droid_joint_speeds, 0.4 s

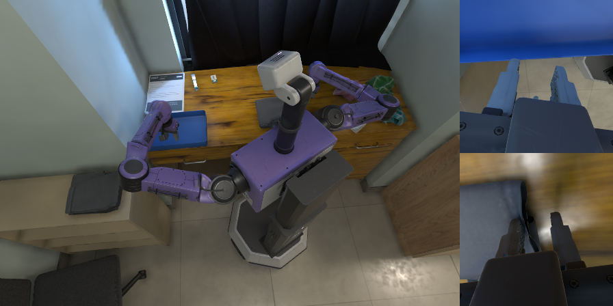R joints 118 113 53 125 -68 -97 74, 345 -432 38, 8 14 -99, -49 -86 -16, 34. L joints 120 53 53 104 -50 -89 25, 501 265 110, 0 0 -100, -70 -72 0, 40. Torso joints 657. Base. Camera -231 369 1179, 41 -23 -88, -56 -83 -4

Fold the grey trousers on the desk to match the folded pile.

[-0.04, -0.04, 0.20, 0.11, 0.17, -0.36, -0.16, 0.26, 0.00, 0.00, 0.00, 0.00, 0.00, 0.00, 0.00, 0.58, 0.000, 0.000, 0.000, 0.000]
